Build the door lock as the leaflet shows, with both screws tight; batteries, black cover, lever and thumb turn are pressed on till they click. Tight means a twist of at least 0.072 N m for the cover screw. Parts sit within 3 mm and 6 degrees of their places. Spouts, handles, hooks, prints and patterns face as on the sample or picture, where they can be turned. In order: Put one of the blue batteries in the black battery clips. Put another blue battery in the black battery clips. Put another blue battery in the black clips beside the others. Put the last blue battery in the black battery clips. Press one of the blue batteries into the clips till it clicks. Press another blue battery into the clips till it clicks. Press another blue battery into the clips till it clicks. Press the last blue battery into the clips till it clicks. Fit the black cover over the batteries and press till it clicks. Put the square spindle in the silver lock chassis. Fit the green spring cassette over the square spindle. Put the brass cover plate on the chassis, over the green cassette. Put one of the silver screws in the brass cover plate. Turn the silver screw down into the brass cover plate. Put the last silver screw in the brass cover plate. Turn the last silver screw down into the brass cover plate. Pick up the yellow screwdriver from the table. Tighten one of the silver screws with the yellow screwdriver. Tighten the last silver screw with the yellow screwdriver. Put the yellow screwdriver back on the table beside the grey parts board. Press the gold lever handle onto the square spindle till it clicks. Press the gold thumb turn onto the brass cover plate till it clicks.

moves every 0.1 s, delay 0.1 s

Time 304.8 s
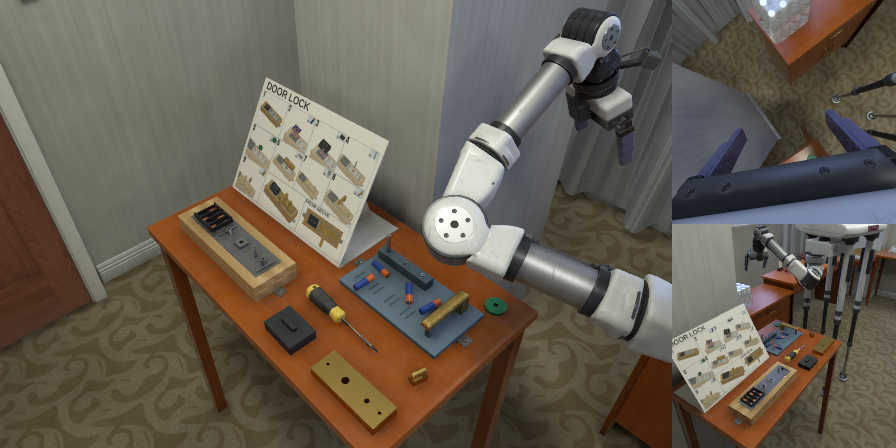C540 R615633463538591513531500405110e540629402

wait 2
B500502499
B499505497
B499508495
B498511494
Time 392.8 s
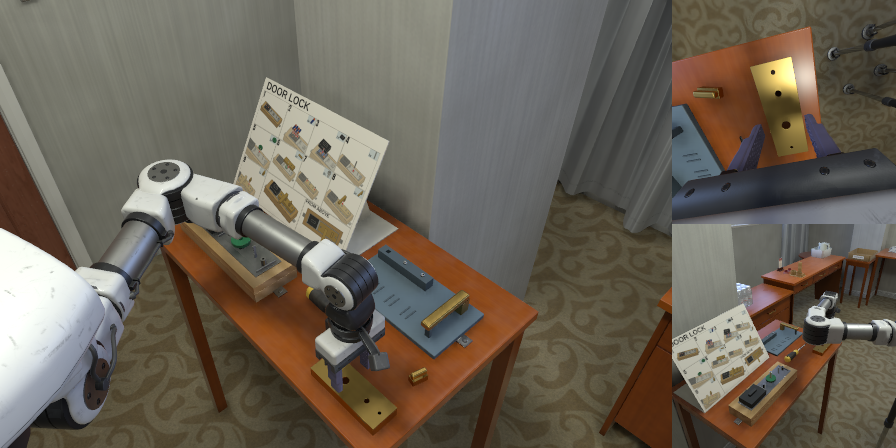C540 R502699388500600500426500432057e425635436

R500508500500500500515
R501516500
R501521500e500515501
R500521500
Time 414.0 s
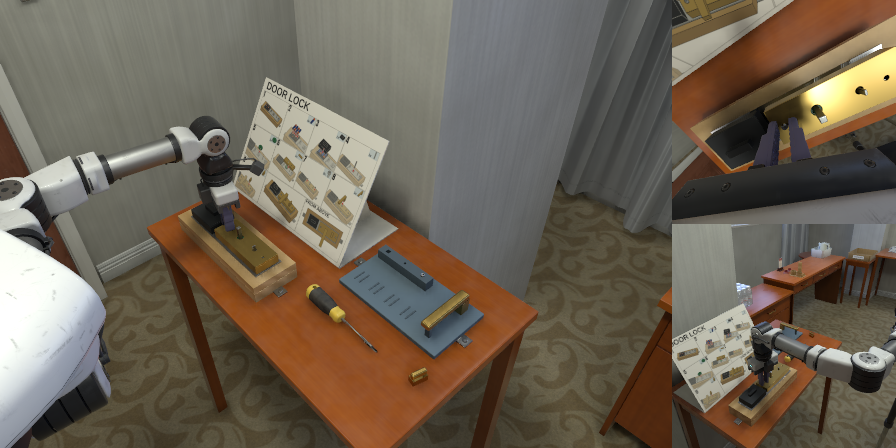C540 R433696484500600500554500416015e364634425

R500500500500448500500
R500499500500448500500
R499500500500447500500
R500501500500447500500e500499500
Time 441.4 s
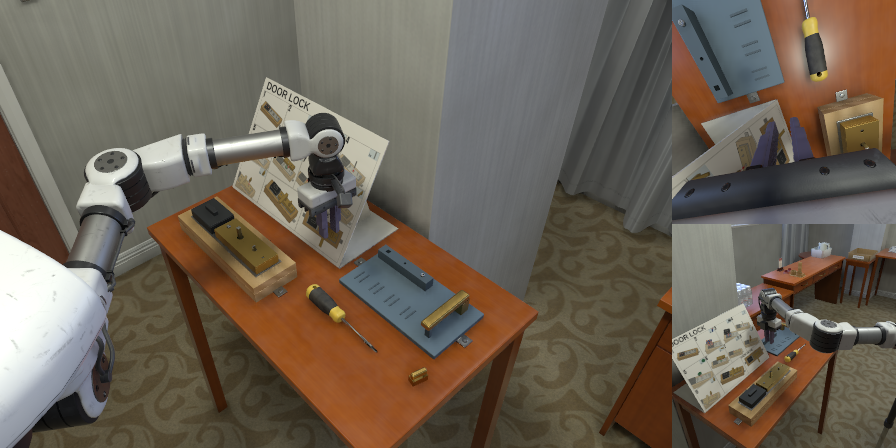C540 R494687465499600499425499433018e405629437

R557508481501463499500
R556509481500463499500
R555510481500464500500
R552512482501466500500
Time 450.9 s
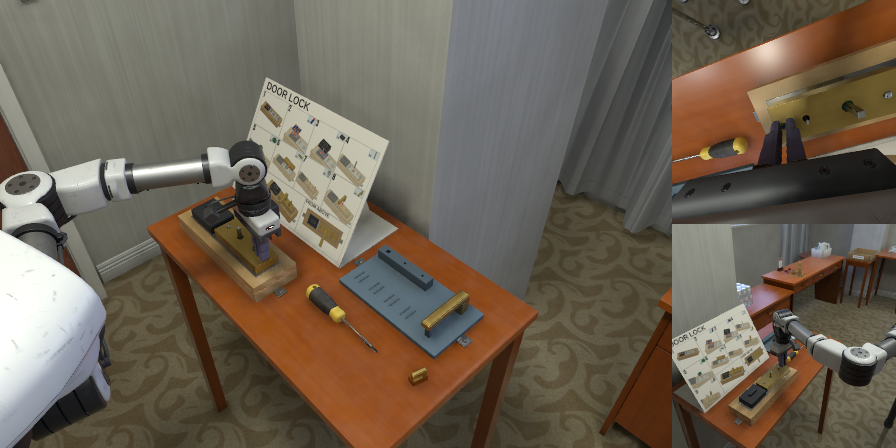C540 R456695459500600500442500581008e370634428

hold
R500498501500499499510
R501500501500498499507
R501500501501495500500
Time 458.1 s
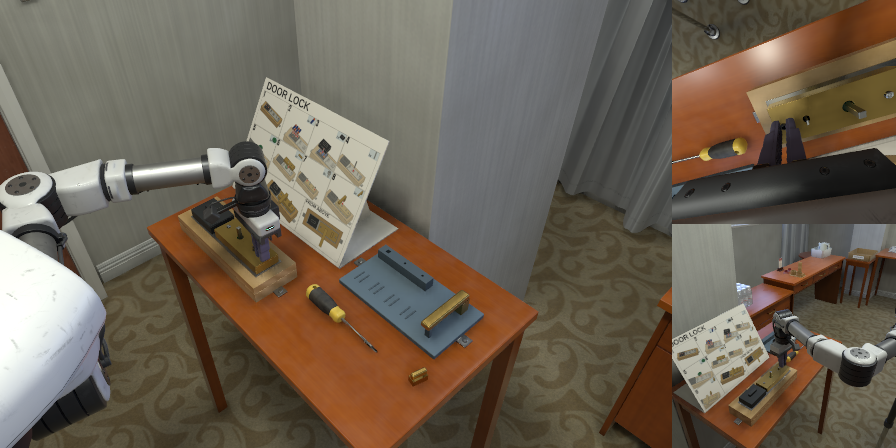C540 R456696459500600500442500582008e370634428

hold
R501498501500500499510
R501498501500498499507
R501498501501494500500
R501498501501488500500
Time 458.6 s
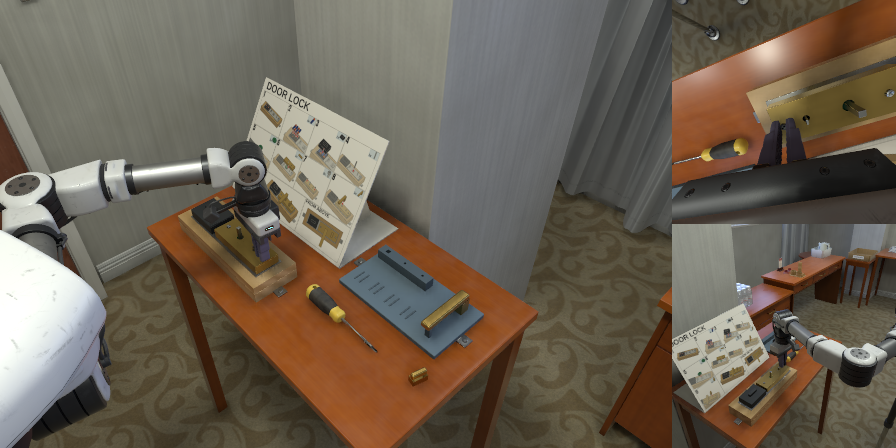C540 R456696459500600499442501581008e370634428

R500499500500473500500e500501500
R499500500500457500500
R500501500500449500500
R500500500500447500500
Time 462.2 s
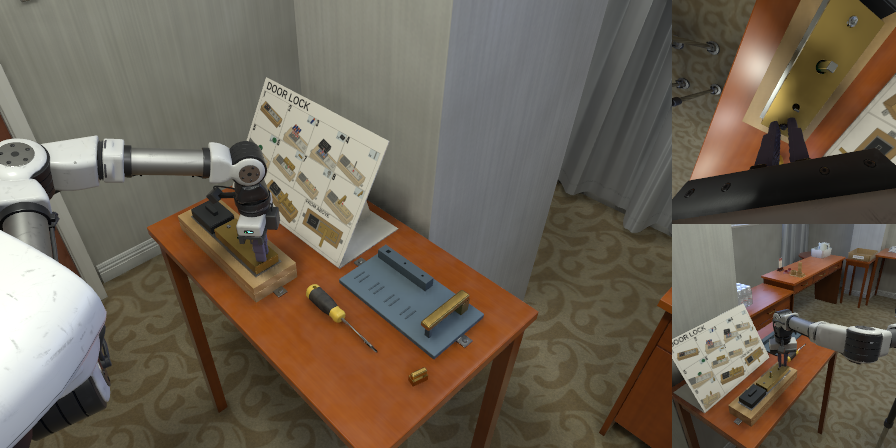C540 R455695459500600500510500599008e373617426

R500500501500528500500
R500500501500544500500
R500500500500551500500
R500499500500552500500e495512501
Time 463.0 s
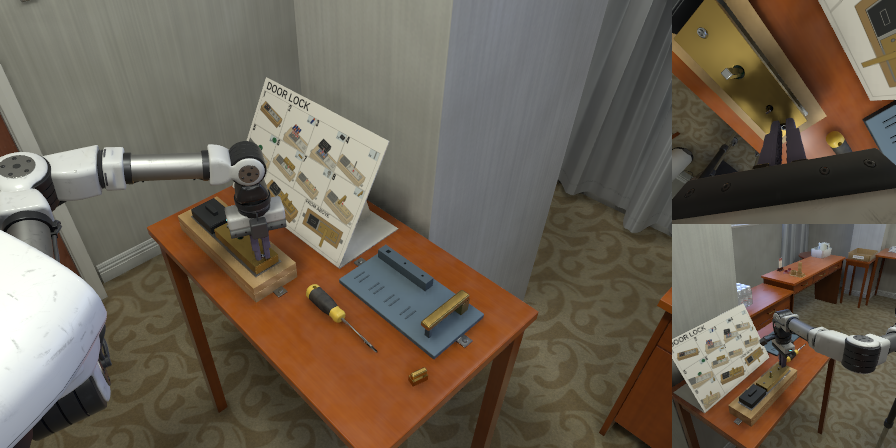C540 R455695459500600500598500520007e371624427

R500499500501553499500
R500499500500553500500
R500499500500552500500
R500499500500552500500
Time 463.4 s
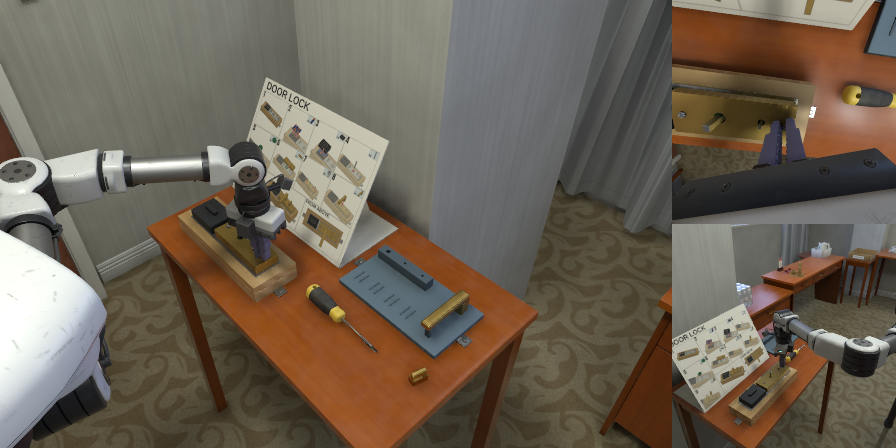C540 R456695459500600500583500445008e371626427

R500499500500552500500
R500499500500553500500
R500499500500553500500
R500499501500552500500
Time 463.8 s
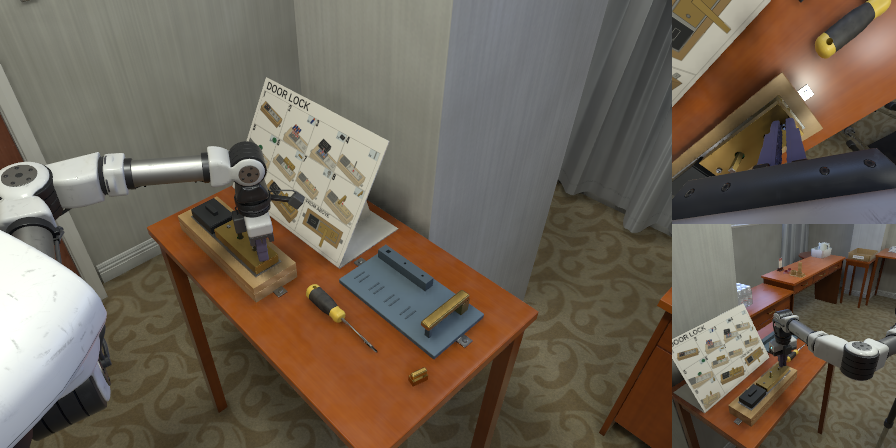C540 R456695459500600500520500402008e370629427

R500499501500552500500
R500499501500552499500
R500499501500552499500
R500499501501552500500
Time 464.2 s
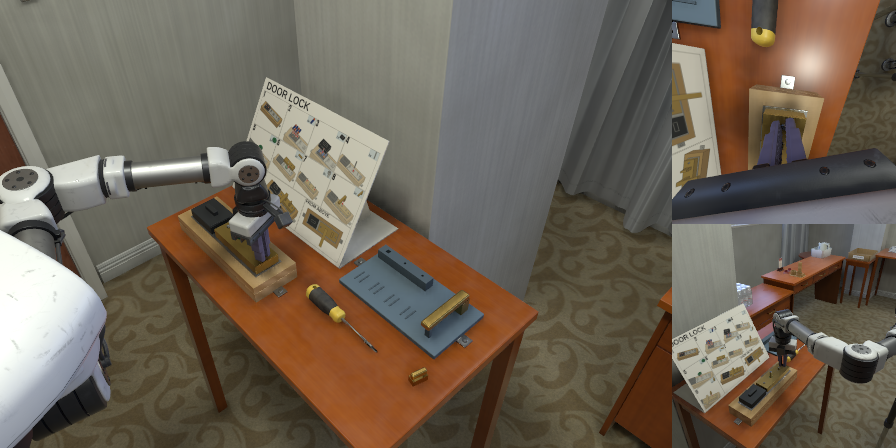C540 R456695459501600499445500416008e370631428

R500499501501553500500
R500499501501553500500
R500499501501552500500
R500499501500552500500
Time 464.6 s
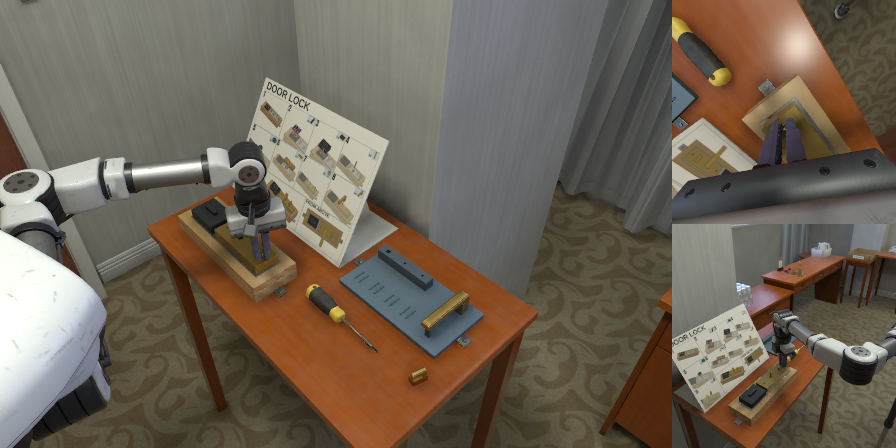C540 R455696459500600500402500480008e370632428

R500499501500552500500
R500499501500552499500
R500499501501553499500
R500499501501549500500
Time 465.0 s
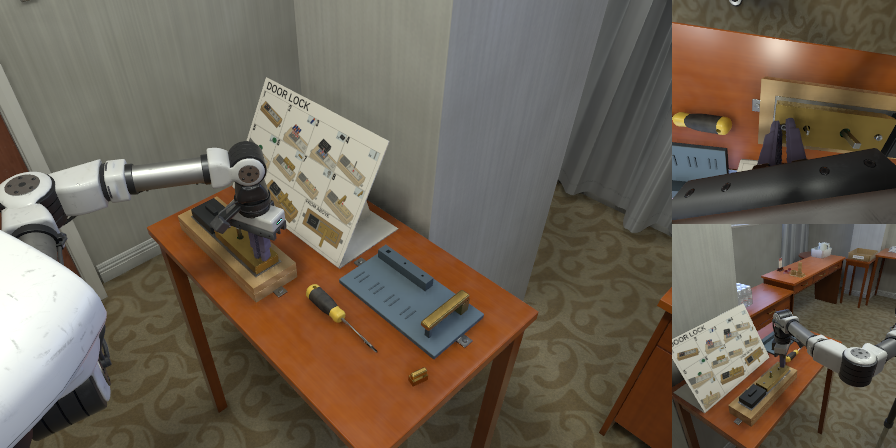C540 R455696459500600499416501555008e370634428

R500498501501530500500
R500498501500511500500
hold
hold
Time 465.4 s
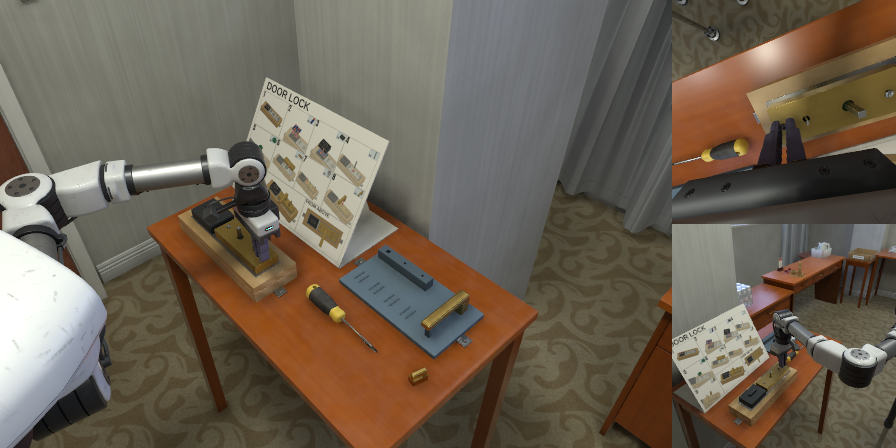C540 R455696459500600499443500582008e370635428

R501498501501499500510
R501498501501498500507
R500498501501494500500
R500498501500488500500
R500500500500472500500
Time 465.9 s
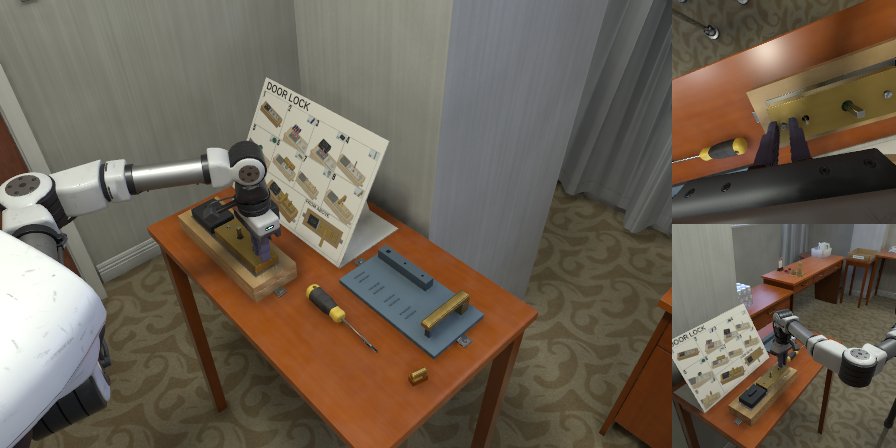C540 R455695459500600500440500580015e370634428

R500501500500456500500
R500501500500449500500e500500500
R500500500500448500500
R500500499500448500500
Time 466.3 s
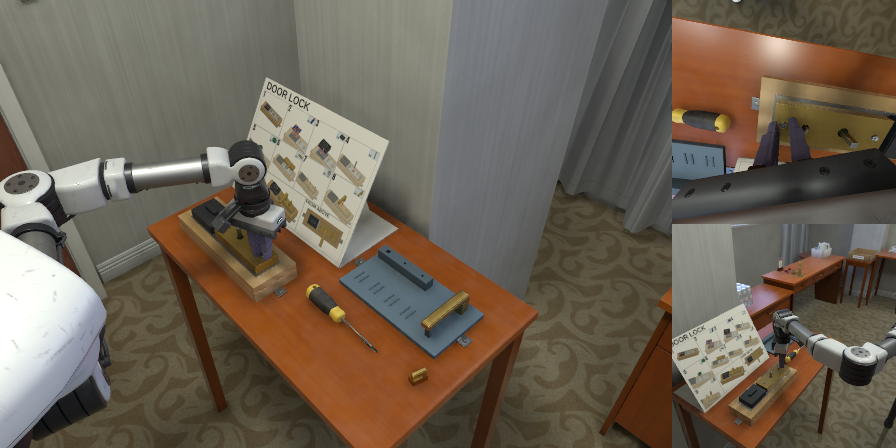C540 R455695459500600500406500535015e370633428

R500500499500447500500
R500500500500447500500
R501500500500448500500
R500500500500448500500e500500500
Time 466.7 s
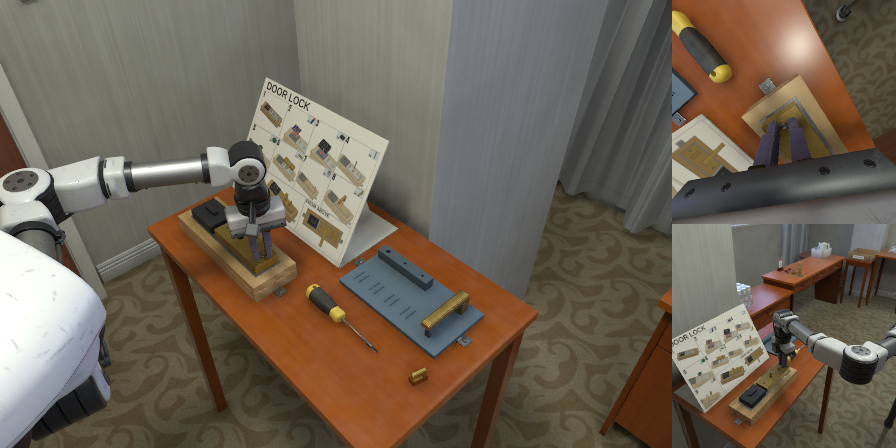C540 R455695459500600500409500458015e370632428

R500500500500448500500
R500500500500447500500
R500500500500447500500
R500500500500448500500
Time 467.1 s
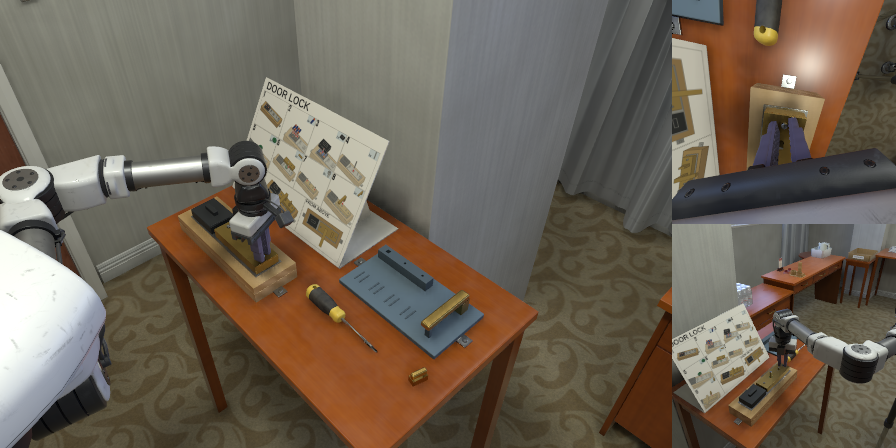C540 R456695459500600500466500406015e370631428

R500500500500448500500
R500500500500448500500
R500500500500447500500
R500500500500447500500e499497499
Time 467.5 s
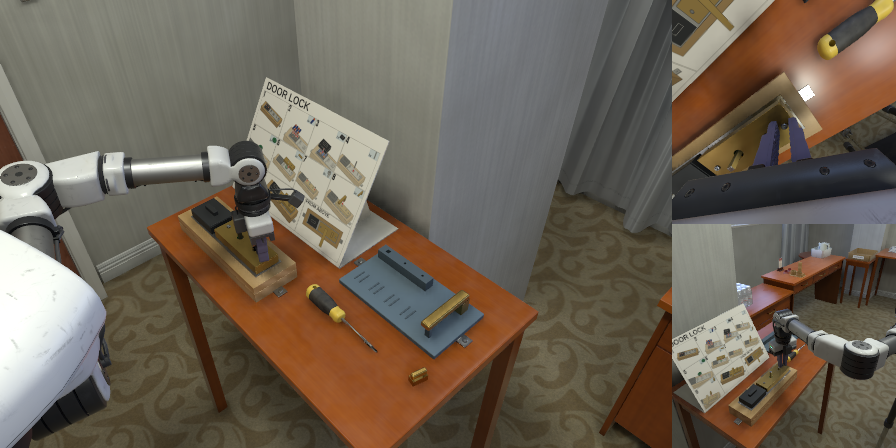C540 R455695459500600500542500409015e371628427

R500500500500448500500
R500500500500448500500
R500500500500448500500
R500500500500447500500
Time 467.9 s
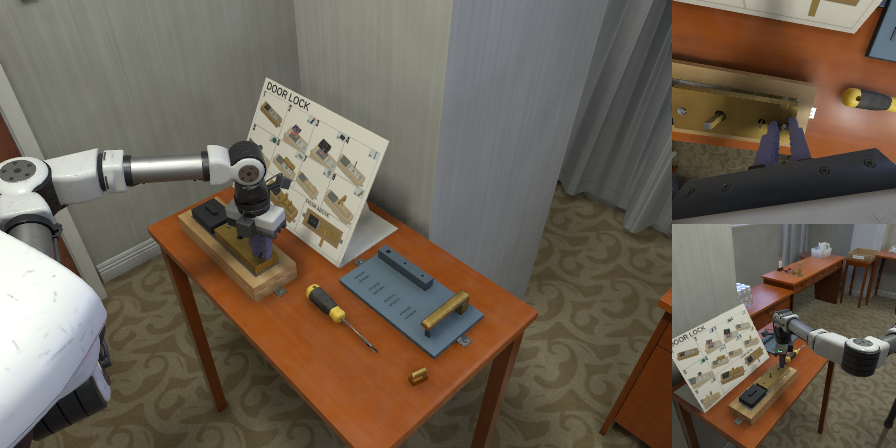C540 R456695459500600500594500466015e371626427

R500500500500447500500e502495500
R500500500500448500500
R499500500500448500500
R499500500500448500500
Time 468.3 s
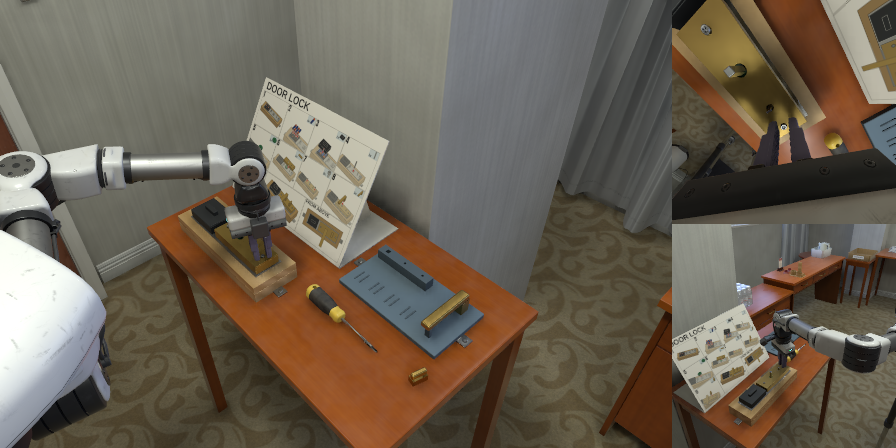C540 R456695459500600500591499542015e371623427

R500500500500447500500
R500500500499447500500
R500500500499451500500e503496500
R500500500500470501500
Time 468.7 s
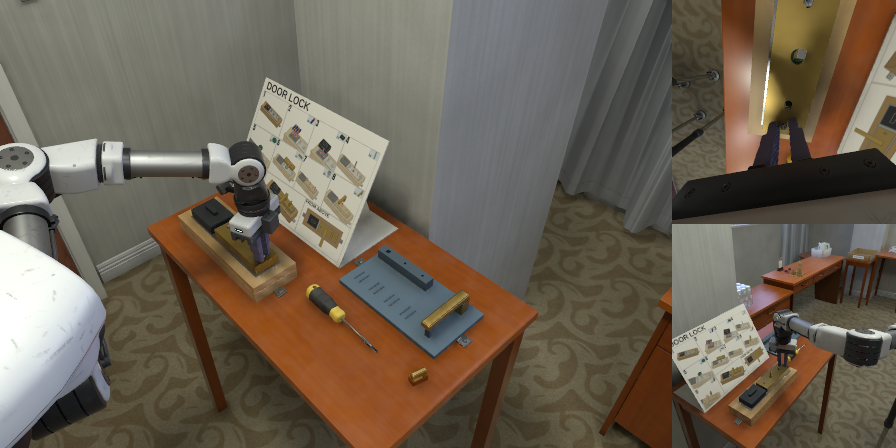C540 R455695459500600500534500594015e372619426

R500500500500489500500
hold
R500500500500500500500
R500500500500501500485
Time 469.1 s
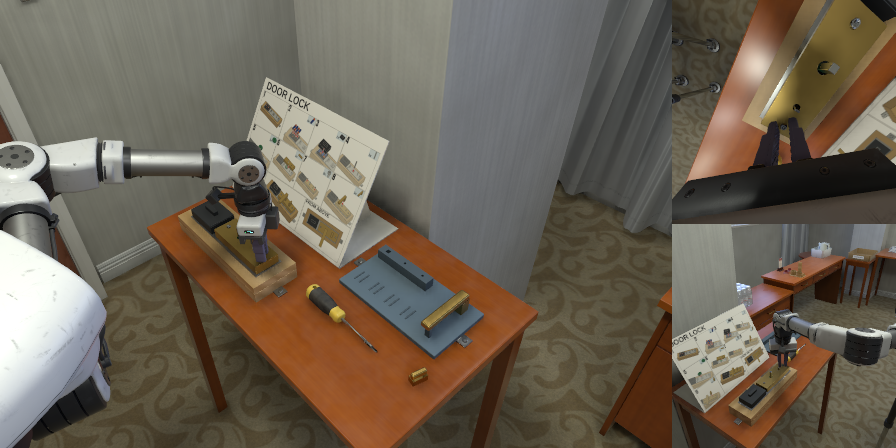C540 R455695459500600500507500600015e372618426

hold
R500500500500502500500
R500500500500505500500
R500500500500511500500
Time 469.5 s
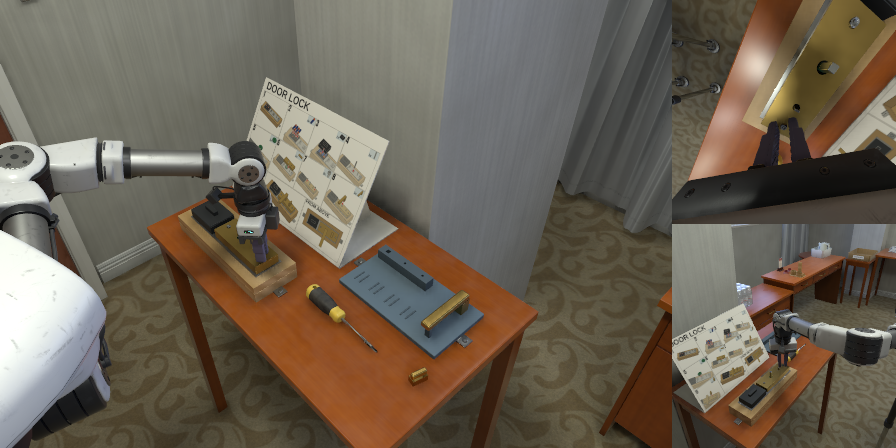C540 R455695459500600500508500600015e372618426

R500500501500527500500
R500500501500544500500
R500500500501551500500
R500500500501552500500
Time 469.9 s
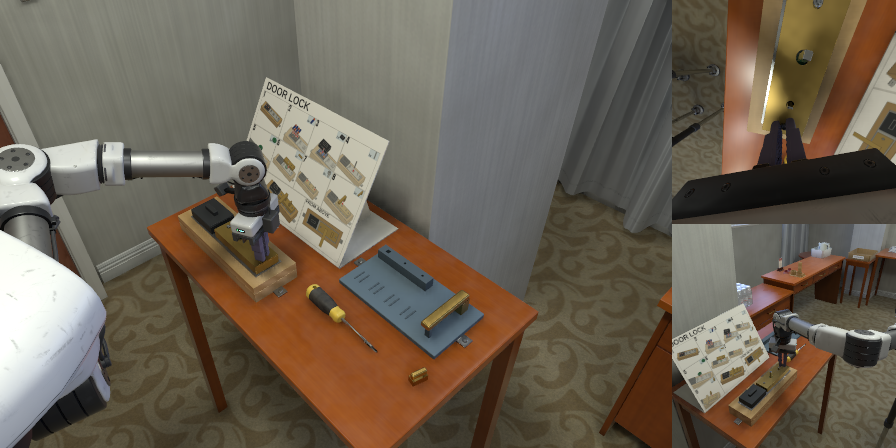C540 R455695459500600500546500589007e372620426

R500500500500553500500
R500499500500553500500
R500499500500552500500
R500499500500552500500
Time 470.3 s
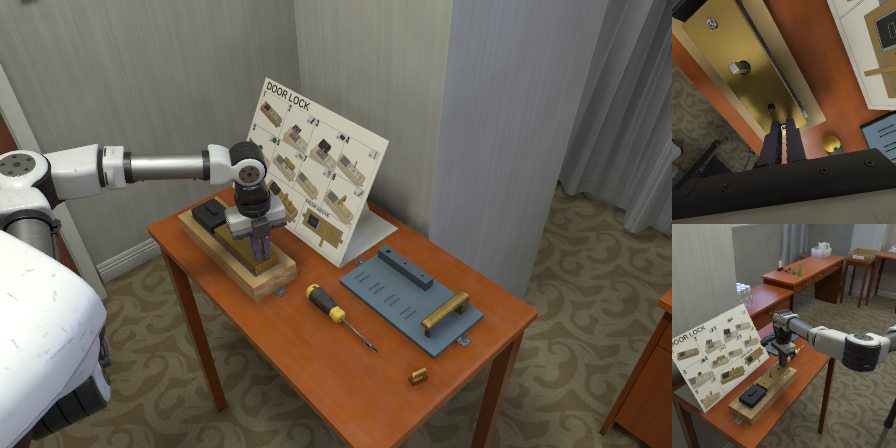C540 R455695459500600500595500530007e371623427

R500499500500552500500
R500499500500553500500
R500499500500553499500
R500499500500552499500
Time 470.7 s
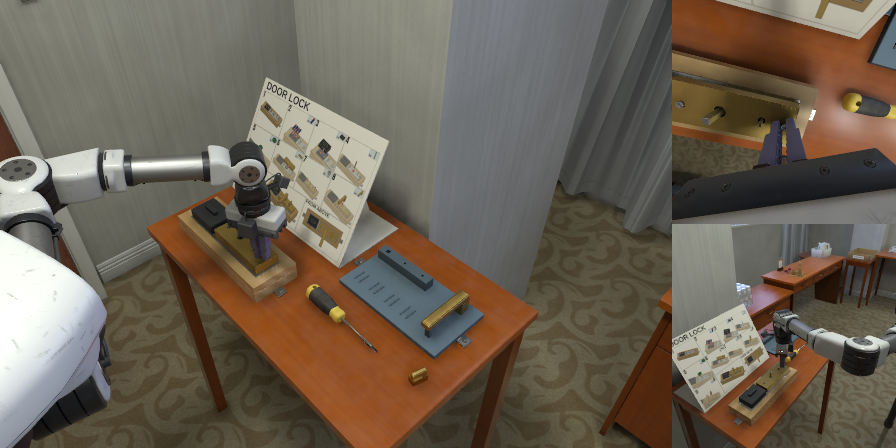C540 R456695459500600500589500454007e371626427

R500499500500552500500
R500499500500553500500
R500499500500553500500
R499499501501552500500
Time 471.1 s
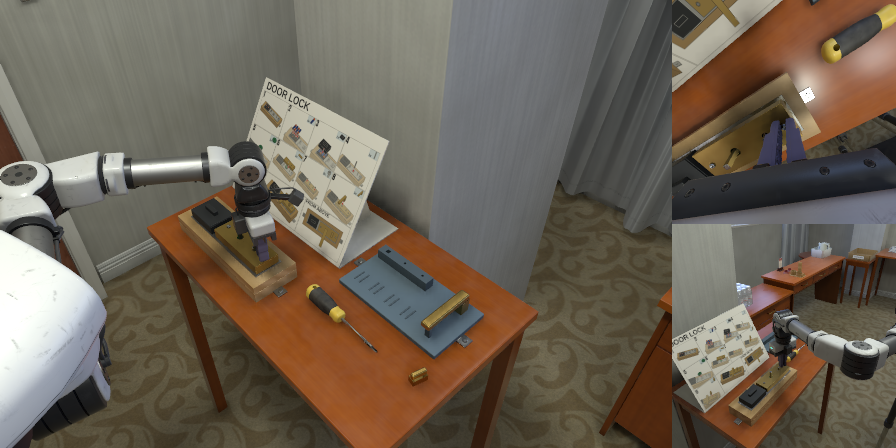C540 R456695459500600500530500405007e370629427

R499499501501552500500
R500499501500552500500
R500499501500552500500
R500499501501553500500
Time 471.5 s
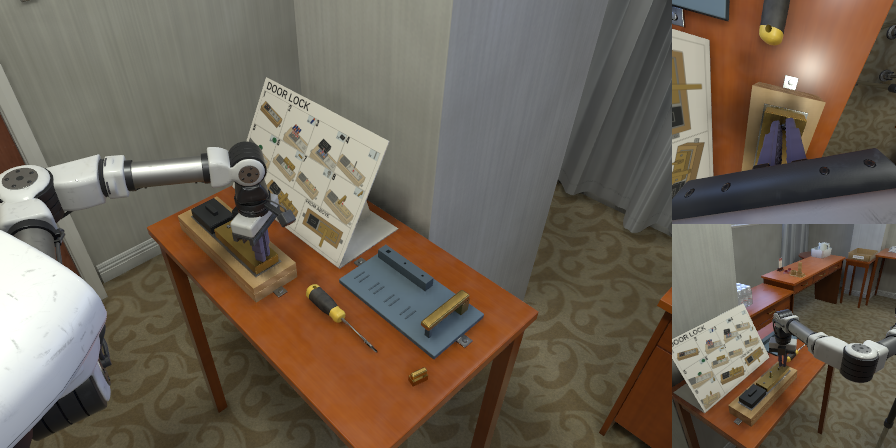C540 R456696459500600500454500411007e370631428

R500499501501553500500
R500499501500552499500
R500499501500552499500
R500499501501552500500
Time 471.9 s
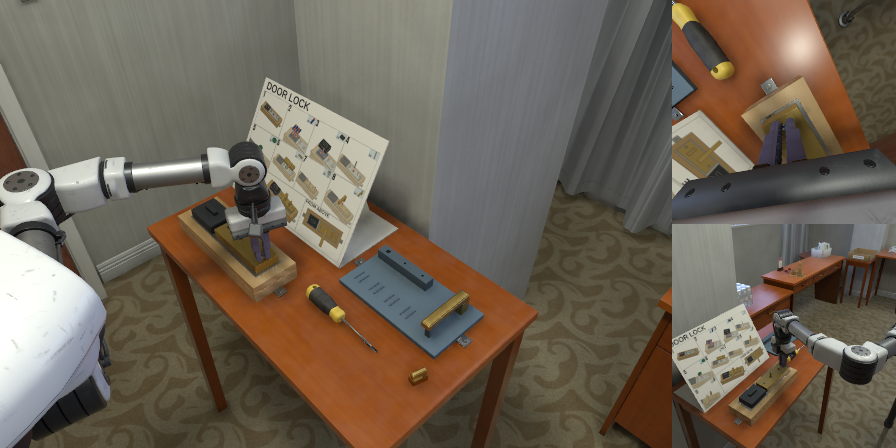C540 R455696459500600499405500470007e370632428

R500499501501553500500
R500499501501553500500
R500499501501552499500
R500499501500549499500
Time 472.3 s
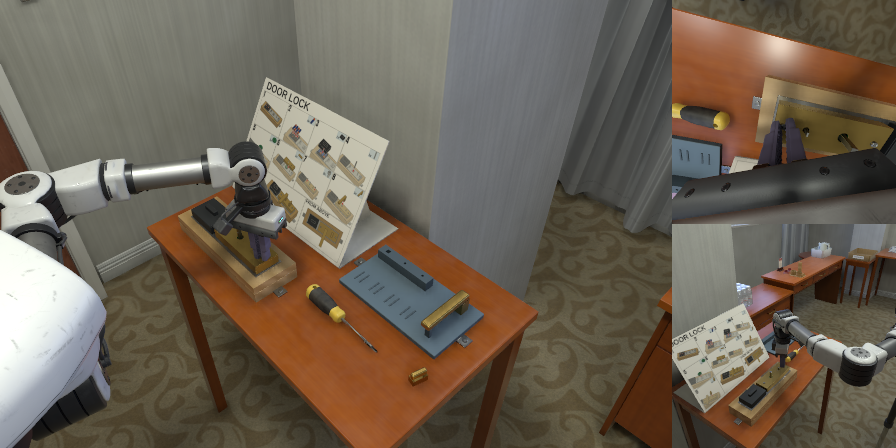C540 R455696459500600500412500547007e370634428

R500499501500531500500
hold
hold
hold
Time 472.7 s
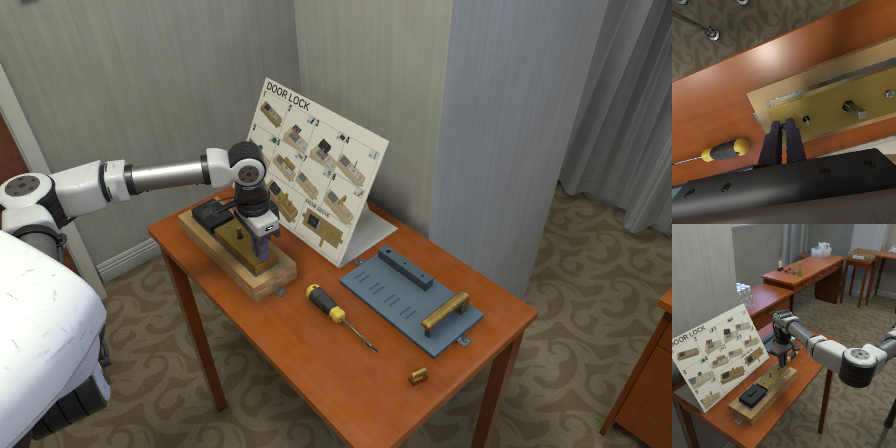C540 R455696459500600499442501582007e370634428

R501499501501499500510
R501499501501498500507
R501499501500495500500
R500499501500488500500
R500500500500472500500e500501500
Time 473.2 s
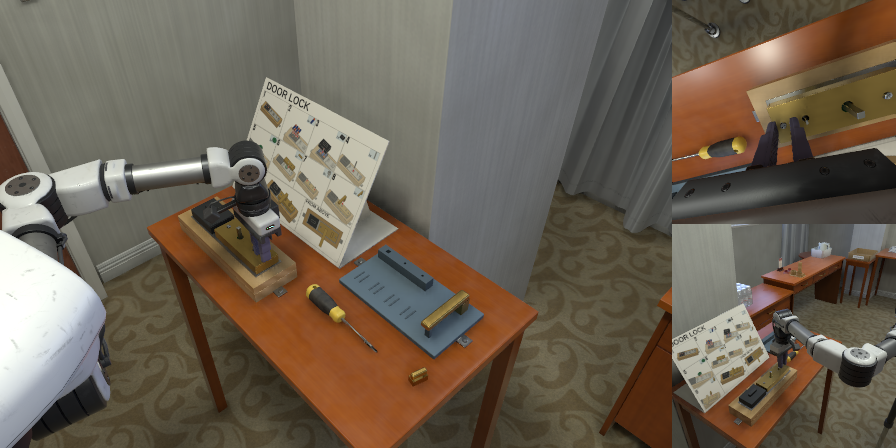C540 R456695459500600500438500579017e370634428

R500500499500456500500
R500500499500449500500
R500500500500448500500
R500500500500448500500
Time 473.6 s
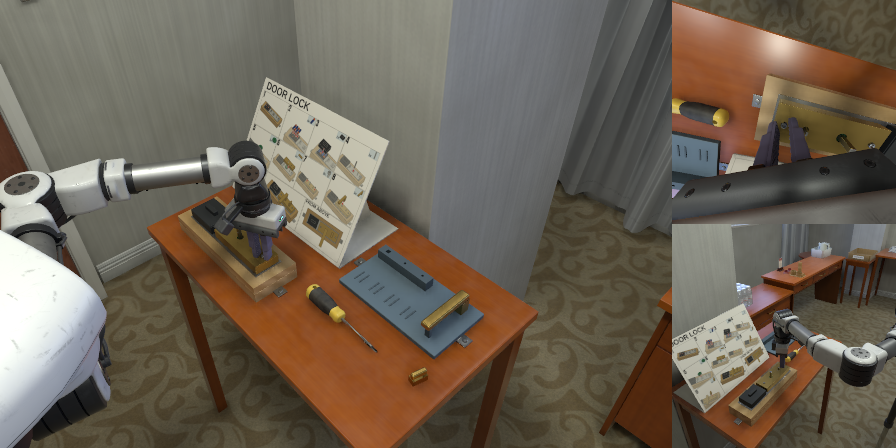C540 R455695459500600500403500526014e370634428

R500500500500448500500e500500500
R500500500500448500500
R500500500500448500500
R500500500500448500500
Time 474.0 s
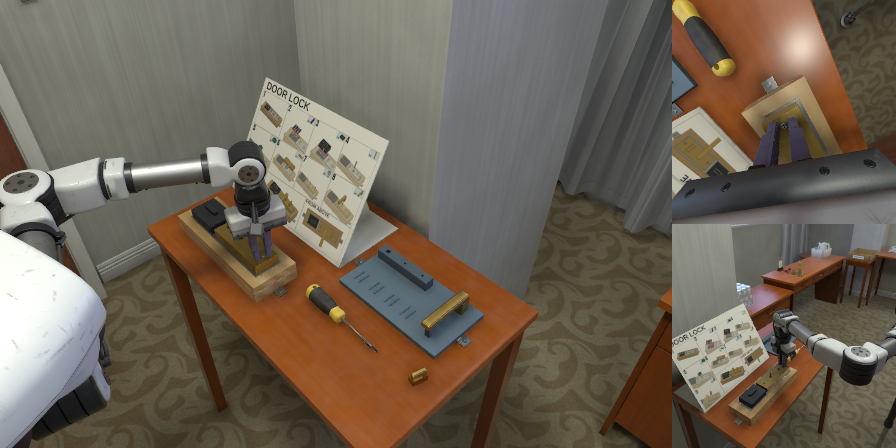C540 R455695459500600500413500450014e370633428

R500500500500448500500
R500500500500448500500
R500500500500448500500
R500500500500448500500
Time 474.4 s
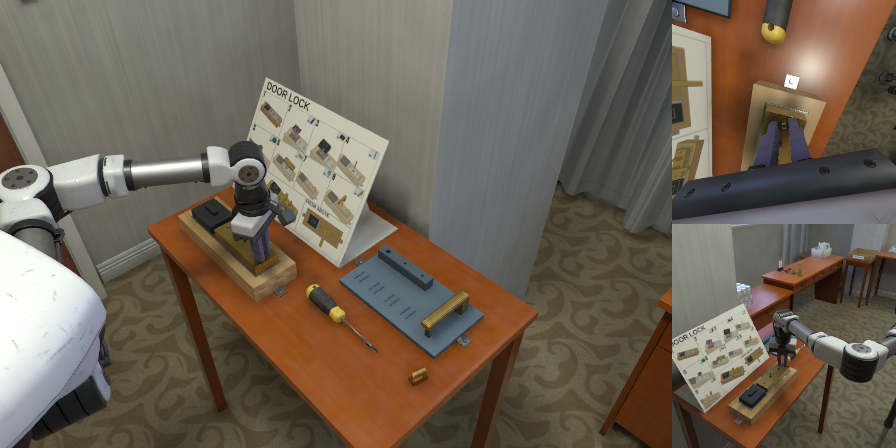C540 R455695459500600500474500404014e370630428

R500500500500448500500e500500500
R500500500500448500500
R500500500500448499500
R500500500500448500500
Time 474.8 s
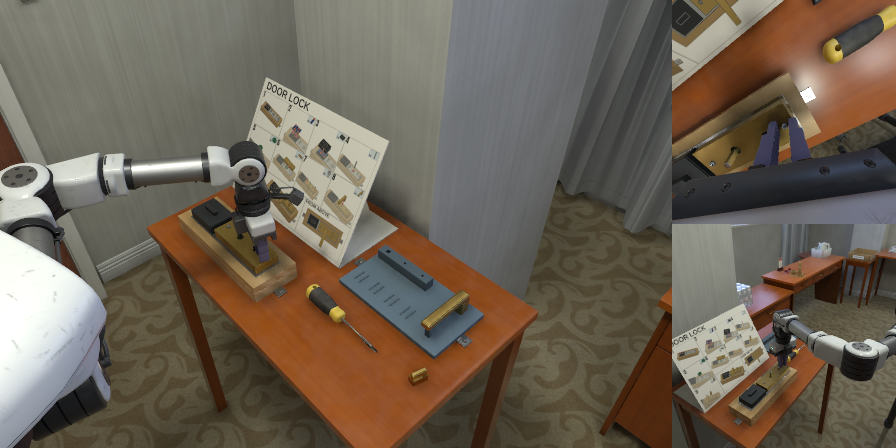C540 R455695459500600500549500413014e370629427

R500500500500451500500
R500500500500469500500
hold
hold
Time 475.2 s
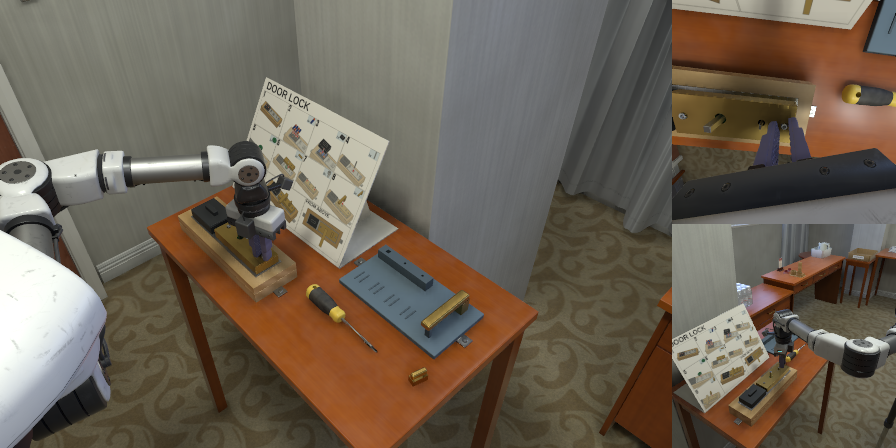C540 R455695459500600500588500453014e371627427

hold
R500501500500501500485
R500501500500502500500
R500501500500505500500
R500500500500511500500
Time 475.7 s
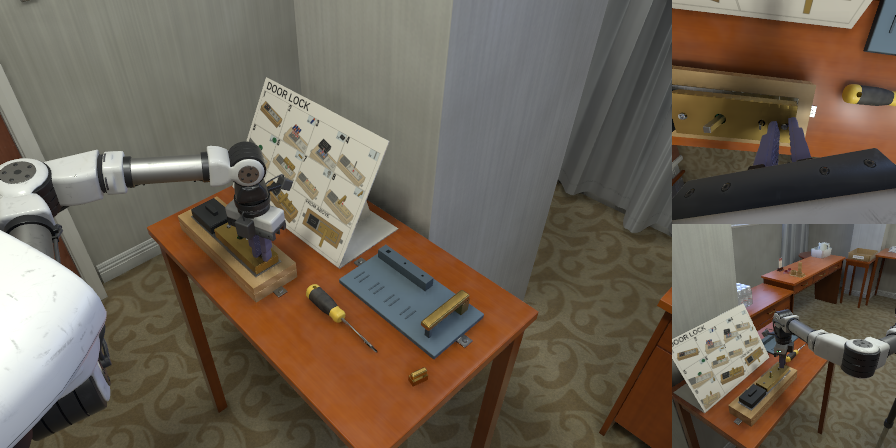C540 R455696459500600500587500451014e371627427

R500500500500527500500
R500500500500543500500
R500500500500551500500
R500500501500552500500
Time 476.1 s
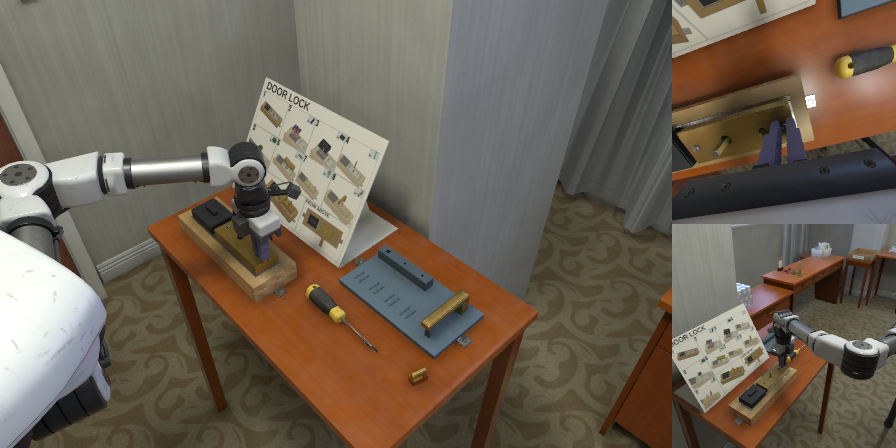C540 R456696459500600500555500416008e370628427

R500500501500552500500
R500500501500552500500
R500500501500552499500
R500500501500552499500
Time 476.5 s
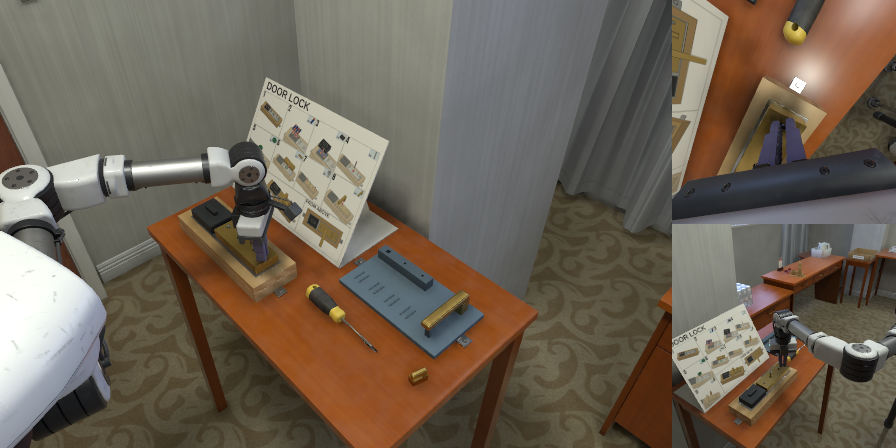C540 R455696459500600500480500402008e370630428

R500500501501552500500
R500500501501552500500
R500500501501552500500
R500500501500552500500
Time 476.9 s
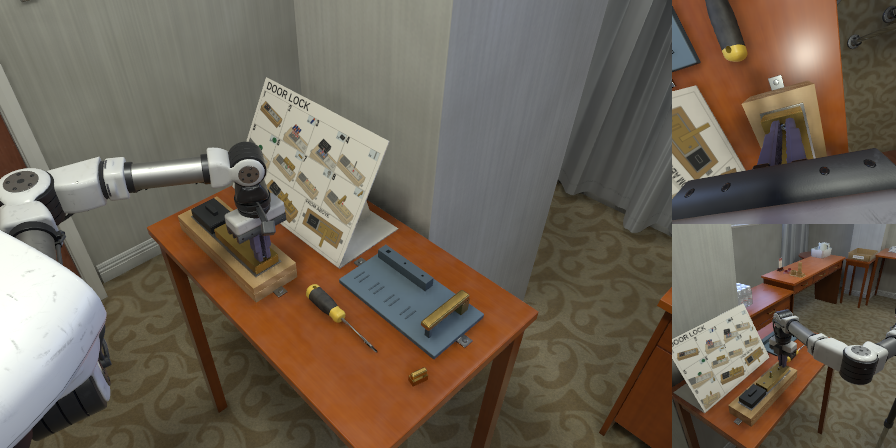C540 R455696459500600500417500445008e370632428

R500500501500552500500
R500500501500552500500
R500500501501552500500
R500500501501552499500
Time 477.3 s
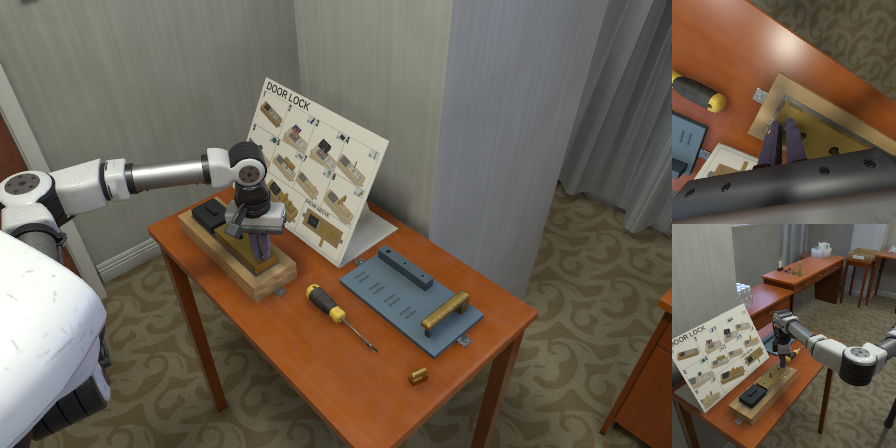C540 R455696459500600499402500519008e370633428

R500499501500552499500
R500499501500549500500
R500499501501531500500
hold
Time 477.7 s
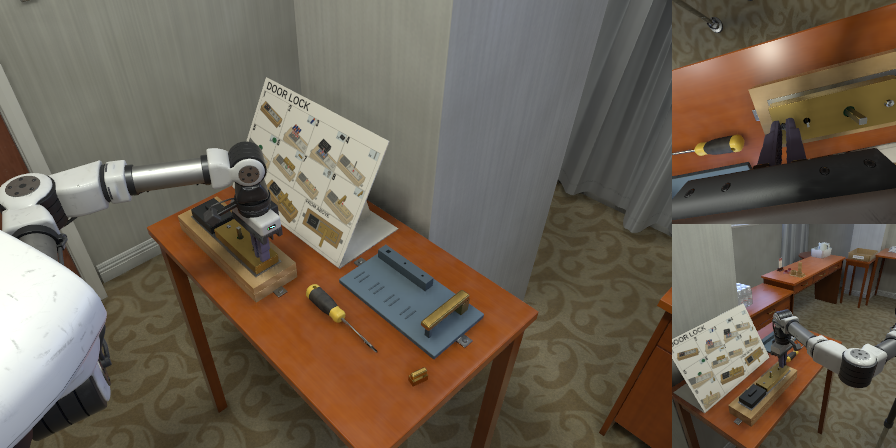C540 R455696459500600499439501580008e370635428

hold
hold
R500499501500500500510
hold
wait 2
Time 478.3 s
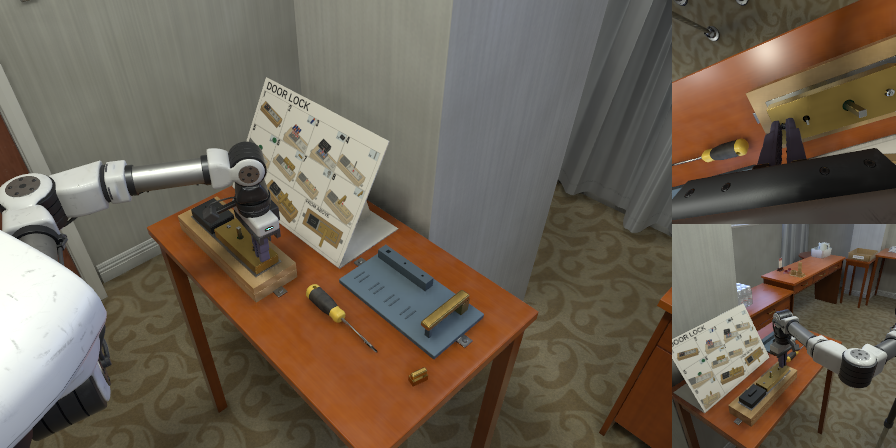C540 R455696459500600499443500582008e370635428

hold
hold
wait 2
R500498500
R500492500e500493500
